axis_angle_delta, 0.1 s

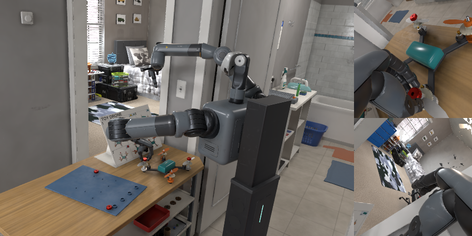R 685 -26 470, 24 -36 -90, 86 -36 37, 96, tips 17 -13 122, 29 106 123, 6 107 125, -18 107 121. L 482 159 84, 3 1 -100, 14 99 1, 17, tips 17 -30 123, 25 -63 124, 6 -64 123, -13 -41 63. Base. Camera -689 1024 828, 70 -64 -32, -65 -75 8

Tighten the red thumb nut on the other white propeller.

right position: 0.0 -0.1 0.0; thumb: 0.0 0.0 0.0; index: 0.0 0.0 0.0; middle: 0.0 0.0 0.0; ring: 0.0 0.0 0.0
left position: 0.1 0.0 0.0; rotation: 0.03 0.01 -1.00 21.5; gripper: 0.2; thumb: 0.2 -2.1 -0.8; index: -0.1 1.1 -0.3; middle: 0.0 0.9 -0.3; ring: 0.0 0.0 -0.3
